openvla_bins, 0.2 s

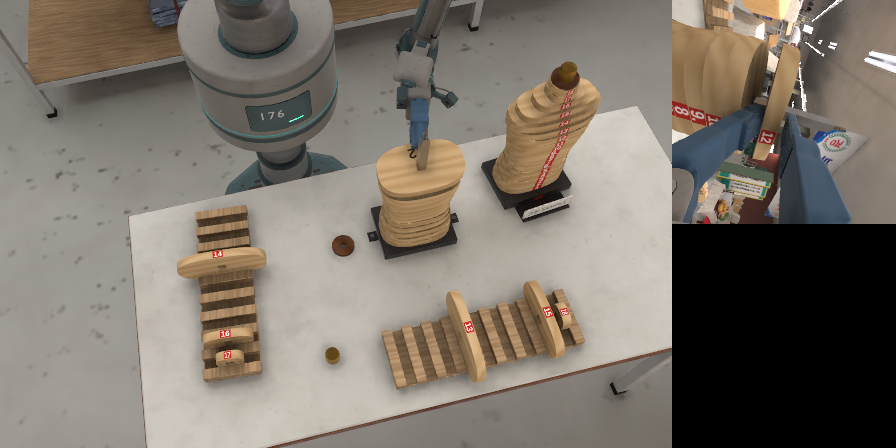R 165 -157 1234, -5 88 -47, -3 -47 -88, 26. Base. Camera 1283, -5 -48 -88

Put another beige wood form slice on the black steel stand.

128 127 128 128 128 128 67 128 128 128
